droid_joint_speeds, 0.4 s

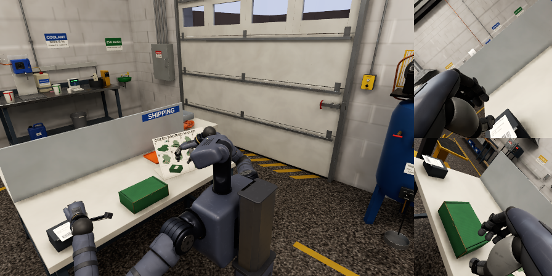R joints 68 51 -27 121 82 -88 19, 478 -178 1082, 19 17 -97, 74 62 25, 39, tips 15 20 124, 21 74 125, 4 74 125, -12 74 121, -28 76 110. L joints -1 67 21 121 61 -42 13, 545 385 1015, 64 -11 -76, -74 18 -65, 24, tips 15 -28 125, 21 -66 125, 4 -66 125, -12 -67 122, -28 -69 109. Torso joints 581. Base. Camera -481 651 1739, 63 -68 -38, -74 -67 -2

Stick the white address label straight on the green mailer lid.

[0.00, 0.00, 0.00, 0.00, 0.00, 0.00, 0.00, 0.59, 0.000, 0.000, 0.000, 0.000, 0.000, 0.000, 0.000, 0.000, 0.000, 0.000, 0.000, 0.000, 0.000, 0.000, 0.000, -0.08, -0.40, 0.09, -0.26, -0.36, 0.35, -0.12, 0.75, 0.000, 0.000, 0.000, 0.000, 0.000, 0.000, 0.000, 0.000, 0.000, 0.000, 0.000, 0.000, 0.000, 0.000, 0.000, 0.000, 0.000, 0.000, 0.000]
